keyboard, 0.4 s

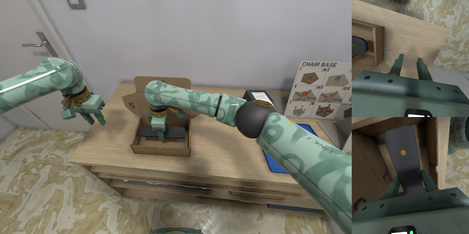R -58 471 341, 1 100 -1, -7 -1 -100, 55. L -311 397 333, 0 100 1, -100 0 7, 36. Base. Head 0 48. Camera 565, 0 74 67, 100 0 0

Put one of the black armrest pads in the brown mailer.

R> a1 f62 x10
